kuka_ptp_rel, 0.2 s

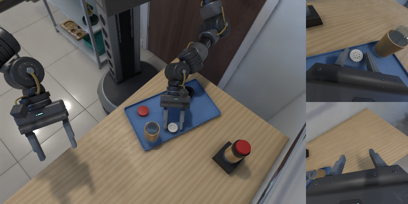R joints 36 84 -25 119 -61 -30 -59, 534 -543 221, 75 -13 -64, -17 -98 0, 72. L joints 49 -1 -75 80 -12 -52 -117, 597 -172 28, 66 -49 -57, -59 -80 0, 50. Torso joints 707. Base. Camera 795 -454 776, -38 32 -87, 57 82 5

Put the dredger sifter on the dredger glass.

R: PTP_REL {A1 0.03, A2 -0.01, A3 0.01, A4 0.04, A5 -0.06, A6 -0.02, A7 0.05}
L: PTP_REL {A1 0.01, A2 -0.04, A3 -0.03, A4 -0.09, A5 0.04, A6 0.02, A7 -0.02}
L: GRIP(22.6)
